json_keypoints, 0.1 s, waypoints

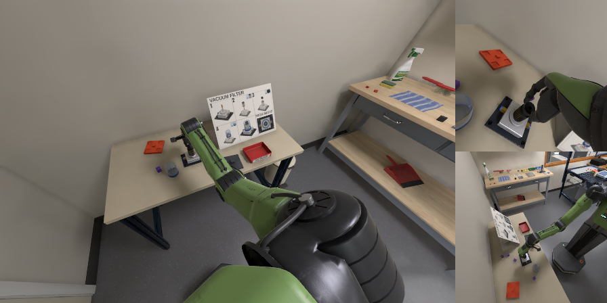R 687 -243 953, 0 0 -100, 97 -23 0, 3, tips 2 34 124, 28 60 126, 6 44 70, -10 42 61. Head -38 48. Camera 112 -49 1544, 53 -41 -74, -62 -79 0
{"arm": {"points": [687.0, -242.5, 1073.1, 676.1, -239.9, 953.0, 698.7, -245.2, 953.1], "thumb": [1.7, 33.6, 124.2], "index": [27.6, 59.8, 125.7], "middle": [6.2, 43.9, 69.7], "ring": [-10.2, 42.3, 60.9]}, "head": [-0.664, 0.838]}

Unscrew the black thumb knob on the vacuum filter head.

{"arm": {"points": [687.9, -242.4, 1072.7, 676.8, -239.8, 952.7, 699.6, -245.1, 952.7], "thumb": [-3.3, 32.7, 124.2], "index": [31.6, 60.8, 125.7], "middle": [6.2, 43.9, 69.8], "ring": [-10.2, 42.3, 60.0]}, "head": [-0.661, 0.838]}
